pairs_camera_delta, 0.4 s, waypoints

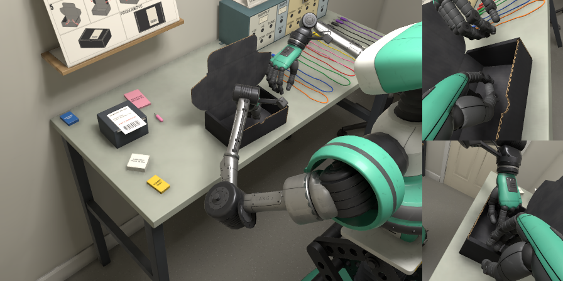R 239 -170 1506, 2 86 51, -79 33 -52, 21, tips 14 30 124, 21 66 126, 4 66 125, -12 66 121, -28 68 109. L 128 -54 1477, -2 73 69, -20 67 -71, 0, tips 33 -78 95, 29 -110 121, 5 -40 64, -10 -38 59, -22 -37 55. Base. Camera 1862, 0 -73 -68

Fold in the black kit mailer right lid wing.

R: position x=+45 y=-51 z=+51 rotation rx=+2.1 ry=-0.2 rz=+17.7 grip=+1 thumb thumb_x=+1 thumb_y=-2 thumb_z=+0 index index_x=+0 index_y=+0 index_z=+0 middle middle_x=+0 middle_y=-1 middle_z=+0 ring ring_x=+0 ring_y=+0 ring_z=+0 little little_x=+0 little_y=+0 little_z=+0 | L: position x=+0 y=+0 z=+0 thumb thumb_x=+0 thumb_y=+0 thumb_z=+0 index index_x=+0 index_y=+0 index_z=+0 middle middle_x=+0 middle_y=+0 middle_z=+1 ring ring_x=+0 ring_y=+1 ring_z=+0 little little_x=+0 little_y=+0 little_z=+1
